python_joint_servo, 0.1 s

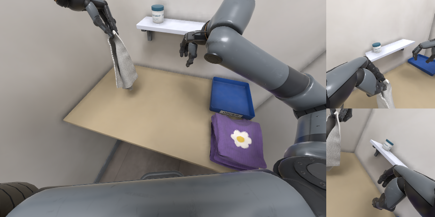R joints 48 64 -30 132 53 -83 59, 556 -133 278, 17 10 -98, 97 15 18, 42, tips 17 17 124, 26 76 125, 6 76 124, -15 76 121. L joints 96 79 -73 94 128 -57 11, 617 152 359, -17 -42 -89, -85 52 -8, 1, tips 17 -33 124, 24 -50 125, 6 -51 123, -13 -48 121. Torso joints 594. Base. Head -4 55. Camera 122 -5 538, 57 -4 -82, -7 -100 0
right.servo_j([0.843, 1.124, -0.523, 2.307, 0.917, -1.452, 1.027])
right.gripper.move(0.042)
right.move_thumb(0.017, 0.017, 0.124)
right.move_index(0.026, 0.076, 0.125)
right.move_middle(0.006, 0.076, 0.124)
right.move_ring(-0.015, 0.076, 0.121)
left.servo_j([1.676, 1.373, -1.268, 1.641, 2.235, -1.000, 0.199])
left.gripper.move(0.001)
left.move_thumb(0.017, -0.033, 0.124)
left.move_index(0.024, -0.050, 0.125)
left.move_middle(0.006, -0.051, 0.123)
left.move_ring(-0.013, -0.048, 0.121)
torso.move(0.594)
base.move(0.000, 0.000, 0.000)
head.move(-0.070, 0.958)

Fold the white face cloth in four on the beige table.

right.servo_j([0.843, 1.125, -0.523, 2.308, 0.917, -1.453, 1.028])
right.gripper.move(0.043)
right.move_thumb(0.017, 0.017, 0.123)
right.move_index(0.027, 0.076, 0.124)
left.servo_j([1.694, 1.355, -1.218, 1.595, 2.292, -1.080, 0.180])
left.gripper.move(0.000)
left.move_thumb(0.022, -0.076, 0.102)
left.move_index(0.022, -0.025, 0.111)
left.move_middle(0.006, -0.041, 0.118)
left.move_ring(-0.012, -0.048, 0.121)
